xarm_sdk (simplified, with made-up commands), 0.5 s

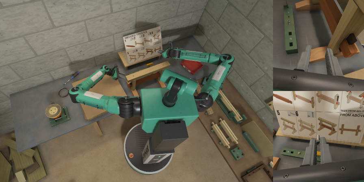R 687 -91 321, 65 49 -58, 60 -80 0, 8. L 543 244 156, 2 -83 -56, -100 -1 -2, 30. Base. Camera -347 273 1527, 47 -8 -88, -9 -99 5
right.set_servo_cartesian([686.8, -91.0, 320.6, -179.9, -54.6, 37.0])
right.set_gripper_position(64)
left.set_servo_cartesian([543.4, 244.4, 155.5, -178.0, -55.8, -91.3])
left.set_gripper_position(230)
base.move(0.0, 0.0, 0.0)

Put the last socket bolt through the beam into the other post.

right.set_servo_cartesian([687.0, -90.6, 320.6, -180.0, -54.6, 37.0])
right.set_gripper_position(0)
left.set_servo_cartesian([543.4, 244.7, 155.4, -178.0, -55.7, -91.3])
base.move(-15.1, 123.0, -16.1)
